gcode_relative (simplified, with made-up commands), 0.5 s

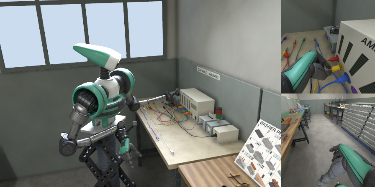R 275 -197 91, 60 0 -80, -1 -100 -1, 72, tips 15 -12 123, 15 106 124, 6 43 74, -10 40 66, -22 39 60. L 282 786 57, 48 33 -81, 59 -80 2, 0, tips 12 -36 125, 17 -51 125, 7 -43 72, -10 -40 64, -21 -39 57. Base. Camera 752 -1245 850, -36 88 -30, 93 36 -5

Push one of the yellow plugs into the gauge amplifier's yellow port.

T1 G91 G1 X0.0 Y0.0 Z0.0 A0.0 B0.0 C0.0 S71.5
T2 G91 G1 X5.5 Y2.2 Z0.6 A-0.9 B-0.5 C1.9 S0.3
T2 M100 (thumb) 0.2 -3.1 -1.1
T2 M100 (index) 0.9 3.0 -3.0
T2 M100 (middle) 0.0 -0.1 -4.7
T2 M100 (ring) 0.1 0.0 -4.6
T2 M100 (little) 0.5 -1.1 -2.5
M100 (base) -0.3 -0.3 0.0
